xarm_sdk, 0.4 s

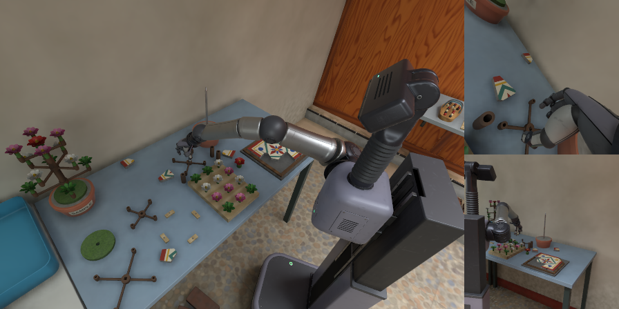R 690 -131 101, 0 0 -100, 96 -27 0, 33, tips 12 8 104, 12 70 105, 5 37 62, -8 34 56. Base. Camera 256 533 867, 22 -69 -69, -94 -35 5
arm.set_servo_cartesian([689.7, -130.9, 100.9, 179.7, 0.0, 74.2])
arm.set_gripper_position(350)
arm.move_thumb(12.4, 7.7, 104.4)
arm.move_index(12.3, 70.2, 105.4)
arm.move_middle(5.2, 36.8, 62.2)
arm.move_ring(-8.2, 34.1, 55.5)
base.move(0.0, 0.0, 0.0)

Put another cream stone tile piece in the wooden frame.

arm.set_servo_cartesian([690.5, -130.0, 100.4, 179.8, 0.0, 74.2])
arm.set_gripper_position(349)
arm.move_thumb(12.4, 7.9, 104.5)
arm.move_index(12.4, 69.6, 105.4)
arm.move_middle(5.2, 36.6, 61.8)
arm.move_ring(-8.2, 33.9, 54.7)
base.move(49.3, 102.3, -5.3)
